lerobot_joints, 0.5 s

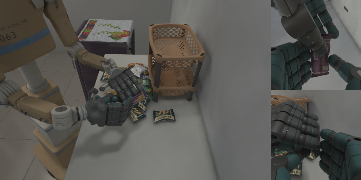R joints 35 -3 65 70 -58 16, 683 99 285, 41 89 -23, 91 -41 4, 21, tips 0 -26 181, 43 21 184, 14 21 184, -14 21 184, -43 21 184. L joints 9 5 91 -102 22 94, 684 151 301, 91 -41 4, 15 23 -96, 41, tips 0 43 180, 43 -23 183, 14 -23 183, -14 -23 183, -43 -23 183. Torso joints 733. Camera 1059 -298 892, -45 57 -69, 79 61 -1
{"right_j1.pos": 34.7, "right_j2.pos": -2.9, "right_j3.pos": 65.1, "right_j4.pos": 69.5, "right_j5.pos": -57.6, "right_j6.pos": 16.0, "right_grip.pos": 14, "right_thumb_x.pos": 0.0, "right_thumb_y.pos": -26.4, "right_thumb_z.pos": 180.8, "right_index_x.pos": 42.7, "right_index_y.pos": 20.8, "right_index_z.pos": 184.2, "right_middle_x.pos": 14.2, "right_middle_y.pos": 20.8, "right_middle_z.pos": 184.2, "right_ring_x.pos": -14.2, "right_ring_y.pos": 20.8, "right_ring_z.pos": 184.2, "right_little_x.pos": -42.7, "right_little_y.pos": 20.7, "right_little_z.pos": 184.2, "left_j1.pos": 9.0, "left_j2.pos": 5.1, "left_j3.pos": 91.3, "left_j4.pos": -101.7, "left_j5.pos": 22.4, "left_j6.pos": 93.6, "left_grip.pos": 26, "left_thumb_x.pos": 0.0, "left_thumb_y.pos": 43.4, "left_thumb_z.pos": 180.4, "left_index_x.pos": 42.7, "left_index_y.pos": -23.2, "left_index_z.pos": 183.4, "left_middle_x.pos": 14.2, "left_middle_y.pos": -23.2, "left_middle_z.pos": 183.4, "left_ring_x.pos": -14.2, "left_ring_y.pos": -23.2, "left_ring_z.pos": 183.4, "left_little_x.pos": -42.7, "left_little_y.pos": -23.2, "left_little_z.pos": 183.4, "t1.pos": 732.7}

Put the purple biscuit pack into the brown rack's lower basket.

{"right_j1.pos": 34.6, "right_j2.pos": -2.9, "right_j3.pos": 65.2, "right_j4.pos": 69.5, "right_j5.pos": -57.7, "right_j6.pos": 16.0, "right_grip.pos": 4, "right_thumb_x.pos": 0.0, "right_thumb_y.pos": -17.0, "right_thumb_z.pos": 178.1, "right_index_x.pos": 42.7, "right_index_y.pos": 16.0, "right_index_z.pos": 182.5, "right_middle_x.pos": 14.2, "right_middle_y.pos": 16.1, "right_middle_z.pos": 182.5, "right_ring_x.pos": -14.2, "right_ring_y.pos": 16.1, "right_ring_z.pos": 182.5, "right_little_x.pos": -42.7, "right_little_y.pos": 16.0, "right_little_z.pos": 182.5, "left_j1.pos": 8.8, "left_j2.pos": 5.8, "left_j3.pos": 91.7, "left_j4.pos": -101.3, "left_j5.pos": 22.3, "left_j6.pos": 93.9, "left_grip.pos": 75, "left_thumb_x.pos": 0.0, "left_thumb_y.pos": 78.3, "left_thumb_z.pos": 180.4, "left_index_x.pos": 42.7, "left_index_y.pos": -67.0, "left_index_z.pos": 185.0, "left_middle_x.pos": 14.2, "left_middle_y.pos": -67.0, "left_middle_z.pos": 185.0, "left_ring_x.pos": -14.2, "left_ring_y.pos": -67.0, "left_ring_z.pos": 185.0, "left_little_x.pos": -42.7, "left_little_y.pos": -67.0, "left_little_z.pos": 185.0, "t1.pos": 732.7}
